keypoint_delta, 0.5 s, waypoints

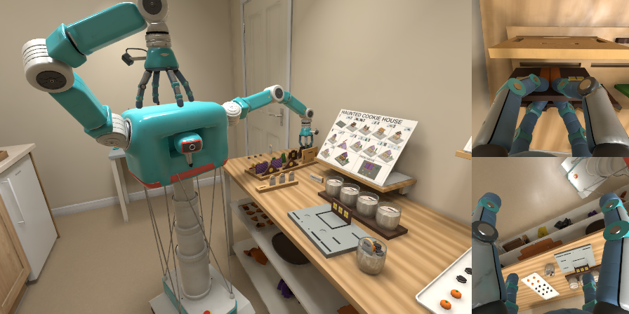R -185 67 656, 0 100 0, 76 0 65, 126, tips 0 -73 123, 72 0 123, 0 72 123, -72 0 123. L 432 490 1521, 3 100 -5, -24 -4 -97, 10, tips 0 12 122, 12 0 123, 0 -12 123, -11 0 123. Base. Camera 598, -2 33 94, 100 5 0

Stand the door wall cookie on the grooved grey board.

R499500500 L484398469503500512496499492t500497498i494500498m500506497r506500497 B500500500
